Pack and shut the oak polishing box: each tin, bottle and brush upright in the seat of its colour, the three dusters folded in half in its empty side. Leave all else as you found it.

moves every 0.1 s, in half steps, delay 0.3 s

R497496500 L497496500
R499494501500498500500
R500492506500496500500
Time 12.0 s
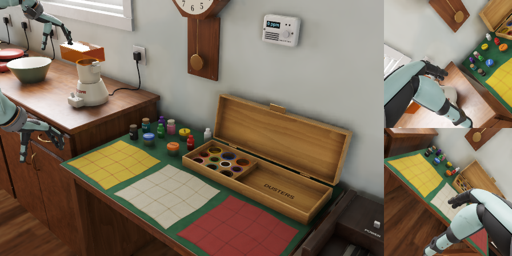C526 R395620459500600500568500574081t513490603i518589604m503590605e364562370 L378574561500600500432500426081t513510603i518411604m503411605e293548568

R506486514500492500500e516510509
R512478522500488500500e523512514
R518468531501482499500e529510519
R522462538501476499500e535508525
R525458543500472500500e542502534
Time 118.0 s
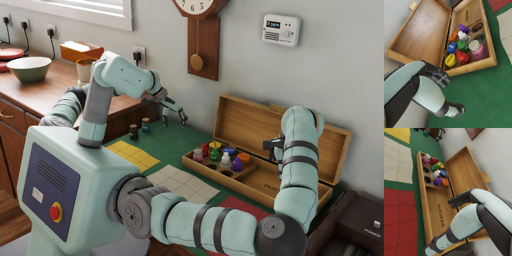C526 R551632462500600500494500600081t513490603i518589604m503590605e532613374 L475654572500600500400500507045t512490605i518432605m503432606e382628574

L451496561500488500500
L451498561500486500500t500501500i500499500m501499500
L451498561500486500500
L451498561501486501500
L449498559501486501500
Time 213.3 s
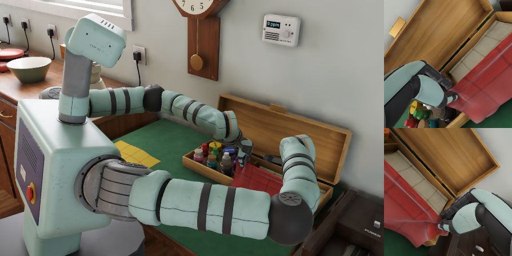C526 R574655471503600503565496576000t512531605i518541605m503540605e535607381 L536655504502600503435504424000t513468604i519460605m504463605e461611532

R515516519501500496500 L515514522503500497500
R515514519504500496500 L515514522504500496500
R516514518 L513514521
R518512519503500497500 L515514519501500496500
R518512519 L515512522503500497500
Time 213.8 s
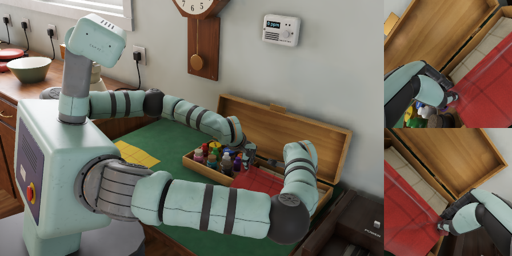C526 R578661477505600506565492576000t512531605i518541605m503540605e536611386 L540661509504600506435507424000t513468604i519460605m504463605e461614531

R516510521503500497500 L516510524503502497500
R518510522503500497500 L516510524503500497500
R518508522503500497500 L516510524503500497500
R516508521503500497500 L516508524503500497500
R516508521504500496500 L516508524503500497500
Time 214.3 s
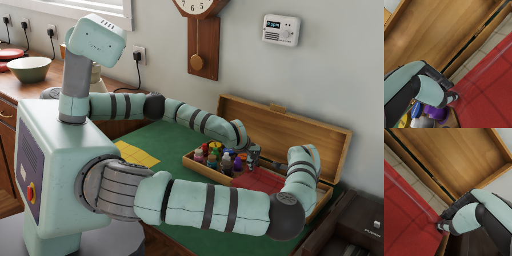C526 R584665482507599508564489576000t512531605i518541605m503540605e536615393 L546665515507599508435511425000t513468604i519460605m504463605e461616530

R518508522 L516508524503500497500
R518506522 L516508524503500497500
R516504521500502497500 L515506522
R515504519501500496500 L513504521501500496500
R510504515 L510504518
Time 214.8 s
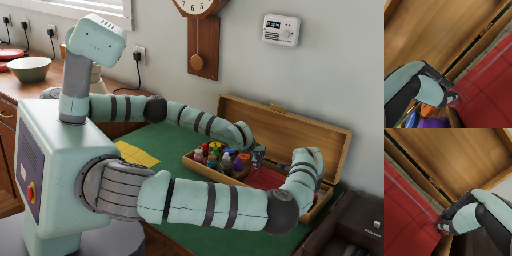C526 R589669489509599511564486576000t512531605i518541605m503540605e536619401 L551668521508599511436513425000t513468604i519460605m504463605e462618527

R507502510501500499500 L506502514
R504500507 L503500508
R502498504 L500498506
hold
hold
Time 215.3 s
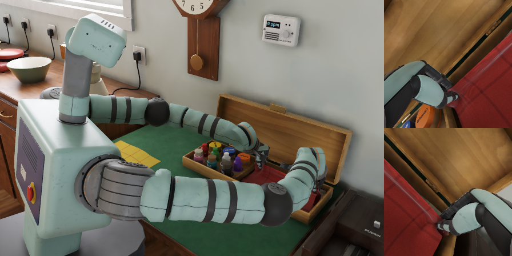C526 R593671494510599512564485575000t512531605i518541605m503540605e535621409 L555671526510599511436515425000t513468604i519460605m504463605e464619523

hold
hold
R499492501 L497494503
R502490504 L500492506
R503488506 L500490508
R503488506 L500488508
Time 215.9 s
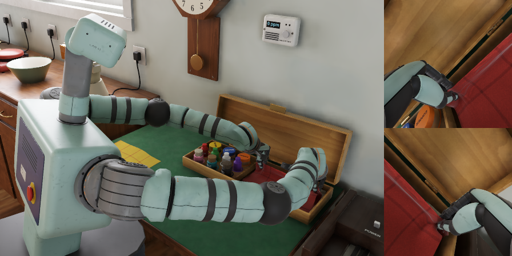C526 R594671495510599512564484575000t512531605i518541605m503540605e535621410 L556671527510599512436516425000t513468604i519460605m504463605e464619523

R502490504 L500490506
R500492503 L500492506501500499500
R499492501t504526488i498486493m501495496 Lt503479490i497515492m500504496
Rt501508496i500504500m500506499 L496494502t501495498i499499499m500491500
Rt501495499i500512500m500512499 Lt500507501i499487501m500485501
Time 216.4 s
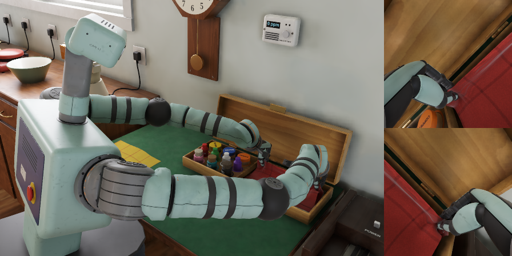C526 R596670496510599512564484575000t512531605i518541605m503540605e534620413 L558670529510599512436516425000t513468604i519460605m504463605e464618522

Rt500492500i500514500m499515500 Lt500510501i499485500m501485501
R496496499t500489501i499513499m500513501 Lt500512501i499487499m502486500
Rt500494501i500506500m500506501 Lt500506501i500494500m501494500
Ri500501500m500501500 Lt500502500i500499500m500498500
Lt500499500
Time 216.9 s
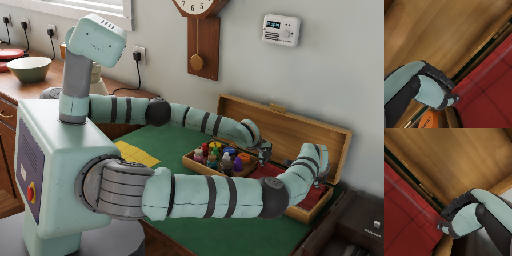C526 R596669496510599512564484575012t513527604i518552605m503552605e534620413 L558669529511599512436516425012t513473604i518448605m503449605e465618521

Rt500501500m500499500
Li500501500
R496490499 L494490500
R494482497t500499500 L493482499
R493468499t500499500 L493468496t500501500
R491456497m500501500 L491458495i500499500m500499500
R484450491 L483452492
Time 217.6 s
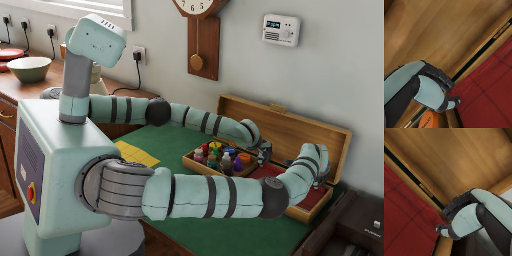C526 R596669496510599512564484575019t513524605i518555605m503555605e534620413 L558669529511599512436516425018t513476604i518445605m503445605e464617522

R475452482t500498500i500503500m500503500 L476452485t500502500i500497500m500497500e495476523
R464462477499500501500m500502500e507476460 L467462477499500501500t500502500m500498500
R457474470497500503500t500497500m500502500 L457474470497500503500t500503500i500497500m500497500
R452480466497500503500i500502500m500502500 L451480467496500504500
R451482467497500503500t500497500i500502500m500502500 L451484467t500503500i500498500m500498500
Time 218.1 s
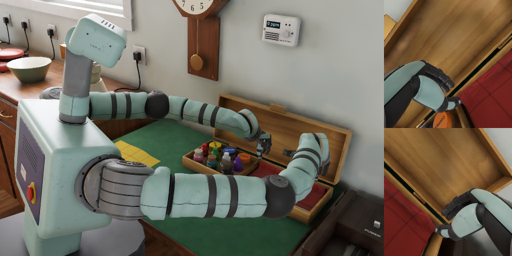C526 R593659494511599512564484575020t513523605i518555605m503556605e536615407 L555659527511599512436516425020t513477604i518444605m503444605e463613527

R451484467497500503500i500503500m500503500 L451484467497500503500i500498500m500498500
R452484466497500503500t500498500 L451484467496500504500t500503500i500497500m500498500
R452484466496500504500t500497500i500502500m500503500 L452486466m500498500
R451484467i500502500 L454484467497500503500t500503500i500498500m500498500
R452484469497500503500t500497500i500503500m500502500 L454484467497500503500t500503500i500498500m500497500
